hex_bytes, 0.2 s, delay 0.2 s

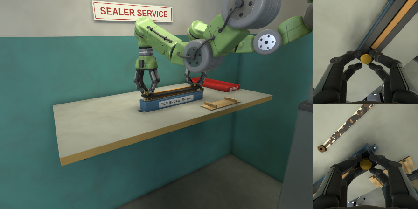R 194 200 937, 0 100 0, 100 0 -7, 16, tips 18 -15 147, 18 17 146, -18 17 146, -18 -16 146. L -48 193 795, 0 100 0, 91 0 -42, 16, tips 19 16 147, 18 -16 147, -18 -16 147, -18 16 147. Base. Camera 288, -1 32 95, 100 4 0

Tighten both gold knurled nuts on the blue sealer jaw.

800800800800800800FFF8008358018007D88008007D68018008238017FD7FC8077FF8007D1FFF8007CC80180082880080082C8018007FA7FB800800800
